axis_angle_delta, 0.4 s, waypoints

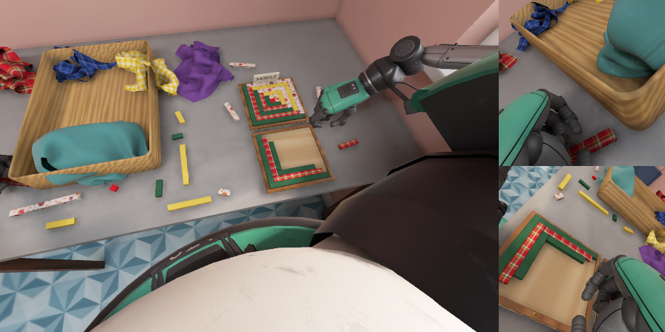R 293 -386 84, -1 0 -100, 36 93 0, 10, tips 17 29 106, 17 65 108, 6 43 74, -10 40 66, -21 39 59. L 546 413 13, -12 -15 -98, -84 54 2, 9, tips 17 -30 106, 17 -65 108, 7 -44 74, -10 -40 66, -22 -39 59. Base. Head -27 61. Camera 89 -30 547, 37 -23 -90, -46 -89 3

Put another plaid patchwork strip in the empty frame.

right position: 0.0 0.0 0.0; gripper: 1.0; thumb: 0.0 0.0 0.0; index: 0.0 0.0 0.0; middle: 0.0 0.0 0.0; ring: 0.0 0.0 -0.1; little: 0.0 0.0 -0.1
left position: 0.1 0.0 -1.1; rotation: 0.79 -0.54 0.30 0.2; gripper: 0.1; thumb: 0.0 -0.5 0.0; index: 0.1 0.6 0.0; middle: 0.0 0.0 0.0; ring: 0.0 0.0 0.0; little: 0.0 0.0 0.0
base: 0.0 0.0 0.0
